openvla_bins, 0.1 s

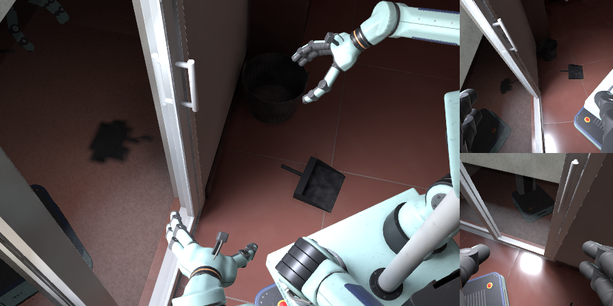R 217 -220 1400, -69 44 58, -6 -83 55, 127, tips 0 -76 177, 15 73 179, -15 73 179. L -39 182 1054, 3 -27 96, 94 32 7, 152, tips 0 92 177, 15 -91 178, -15 -91 178. Camera 2275, 0 -53 -85

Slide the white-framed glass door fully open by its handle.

112 127 136 131 134 130 190 128 130 128 128 125 128 128 125 128 126 132 123 128 128 128 255 128 128 128 128 128 128 128 128 128
